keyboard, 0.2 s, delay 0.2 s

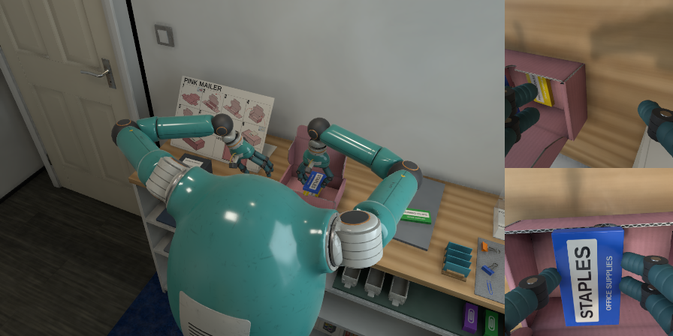R 206 969 1051, 3 100 5, -90 1 43, 49, tips 0 -32 145, 12 34 146, -12 34 146. L 6 943 1079, 48 88 4, -79 41 46, 85, tips 0 51 146, 12 -51 146, -12 -51 147. Base. Camera 1890, -1 65 76, 100 1 0

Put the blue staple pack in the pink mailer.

R> d1 f24 w8 x15
